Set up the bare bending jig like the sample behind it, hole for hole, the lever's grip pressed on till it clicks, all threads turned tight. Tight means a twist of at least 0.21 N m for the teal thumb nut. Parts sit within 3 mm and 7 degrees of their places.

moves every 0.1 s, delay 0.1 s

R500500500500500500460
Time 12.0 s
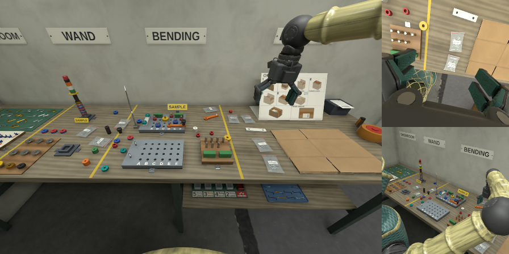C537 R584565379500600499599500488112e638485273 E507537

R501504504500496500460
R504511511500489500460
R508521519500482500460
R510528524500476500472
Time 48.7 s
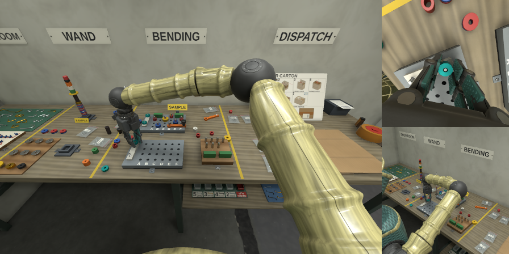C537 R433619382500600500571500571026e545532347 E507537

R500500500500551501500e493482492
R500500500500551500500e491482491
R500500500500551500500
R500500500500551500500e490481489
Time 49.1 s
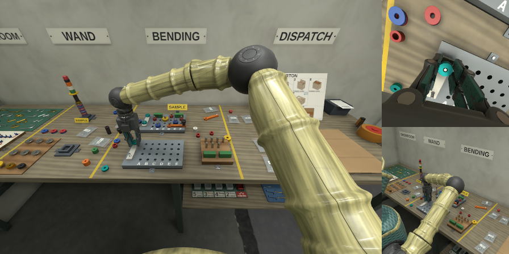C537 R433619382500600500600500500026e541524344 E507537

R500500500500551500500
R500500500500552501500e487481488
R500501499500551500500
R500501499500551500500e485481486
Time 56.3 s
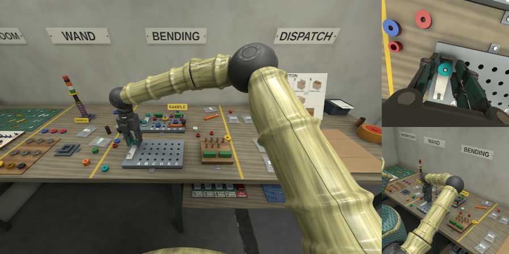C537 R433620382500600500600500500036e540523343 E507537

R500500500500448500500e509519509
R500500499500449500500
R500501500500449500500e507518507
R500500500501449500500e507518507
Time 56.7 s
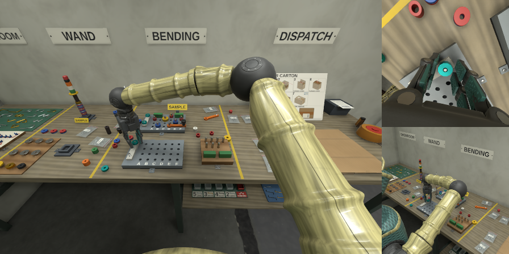C537 R433620382500600500571500570036e544531347 E507537

R500500500501449500500e506518507
R500499500500449499500
R500500500500448499500e504515505
R500500500500448500500
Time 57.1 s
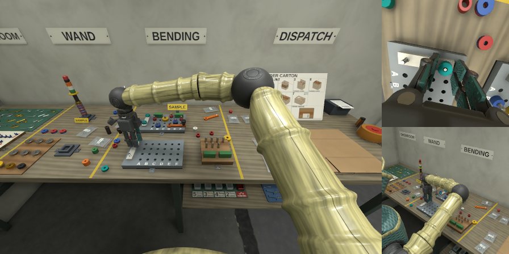C537 R433620382500600500490500600036e547540350 E507537

R501501500500449500500e504514504
R500500499501449500500e503514504
R499500499501449500500e502514504
R500499500500449499500
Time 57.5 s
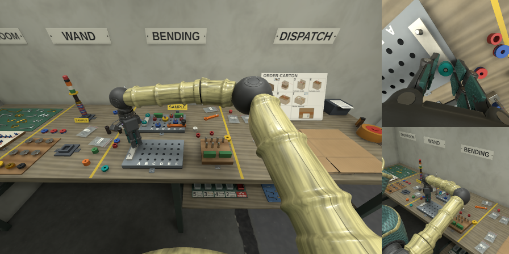C537 R433620382500600500423500564036e549546352 E507537

R500501500500449499500e501513503
R500500500500453500500
R500500500500471500500
R500499500500490500500
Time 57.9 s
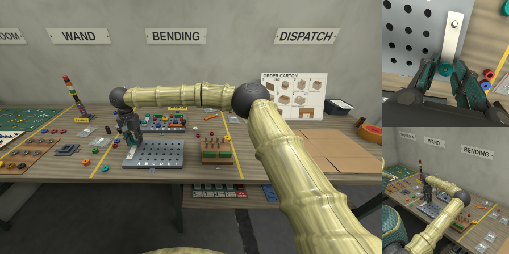C537 R433620382500600500400500505036e549550353 E507537

hold
hold
R500500500500522500487e500497499
R500500500500544500500e500493498
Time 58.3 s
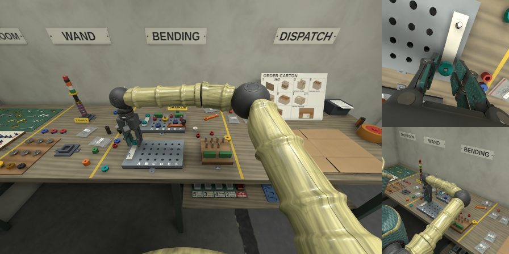C537 R433620382500600500401500517035e549549352 E507537

R500500500500551500500e498491498
R500500500500551500500
R500500500500551500500e498486496
R500500500500551500494e498490497
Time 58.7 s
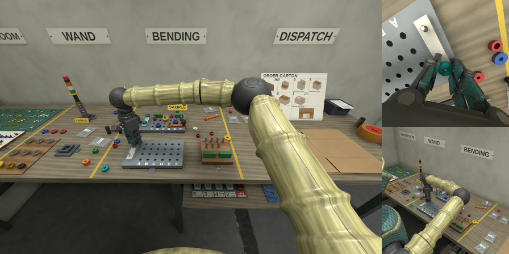C537 R433620382500600500442500581027e548544351 E507537

R500500500500552500500
R500500500500551500500e497487496
R500500500500551500500
R500500500500551500500e496485495
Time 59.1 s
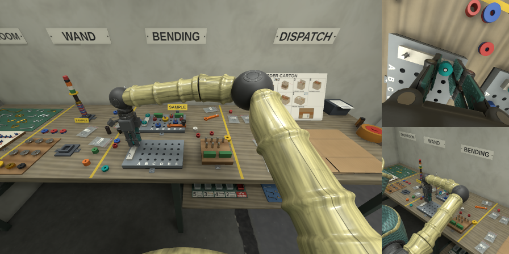C537 R433620382500600500507500600026e547540350 E507537

R500500500500548500500
R500500500500543500500e496487495
R500500500500539500500
R500500500500537500500e496488495
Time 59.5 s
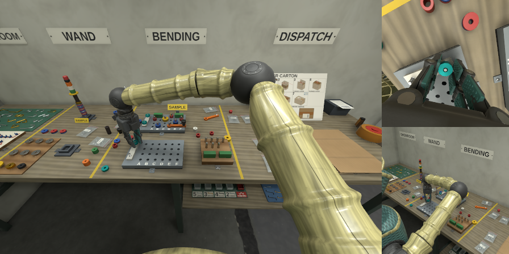C537 R433620382500600500574500567026e544532347 E507537

R500500500500538500500
R500500500500538501500e495487494
R500500500500537501500
R500500500500537500500e494488494
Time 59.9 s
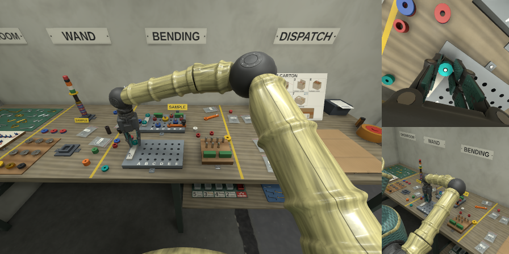C537 R433620382500600500597500523026e543528345 E507537

R500500500500537500500
R500500500500537500500e493487493
R500500500500537500500
R500500500500537500500e492486492
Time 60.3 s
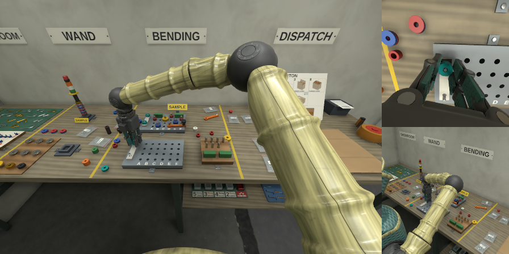C537 R433620382500600500594500467026e540522342 E507537

R500500500500538500500
R500500500500493500500e501502501
hold
hold
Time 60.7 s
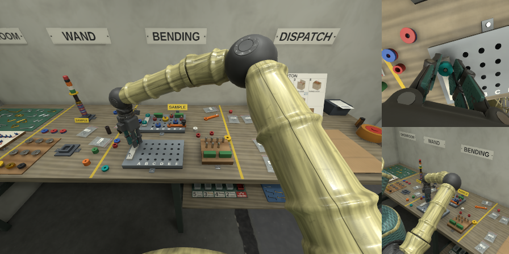C537 R433620382500600500587500451027e537518340 E507537

hold
hold
R500500500500515500490
R500500500500528500500e493489493
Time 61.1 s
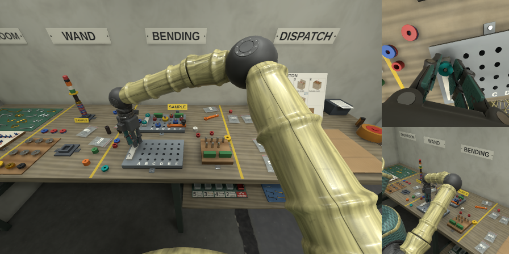C537 R433620382500600500583500444027e537518340 E507537

R500500500500522500500
hold
hold
hold
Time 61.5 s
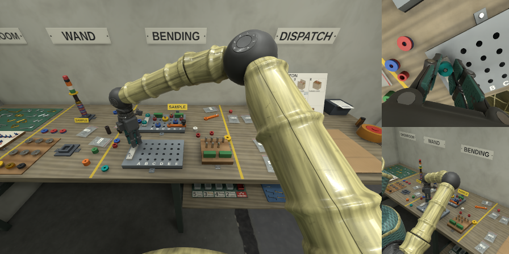C537 R433620382500600500572500431026e536516339 E507537

hold
R500500500501502500510
R500500500501502500509
hold
hold
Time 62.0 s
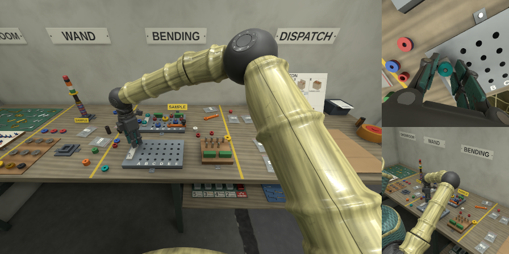C537 R433620382500600501571500430035e536516339 E507537

R498495498500500500500
R496486495500498500500
R491483488500491500508e500496498
R483488479500480500500e496501500
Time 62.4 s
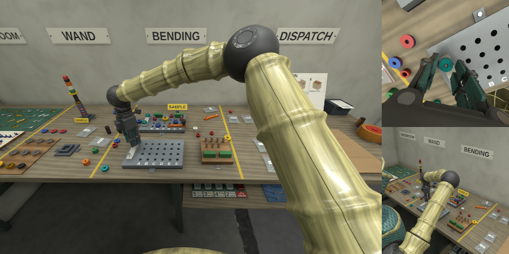C537 R431615380500600501575500434035e535514338 E507537

R477495473500473500500e491505501
R474499470500471500500e488507501
R475500469500471500500e486507501
R476500470500471500500e486508501
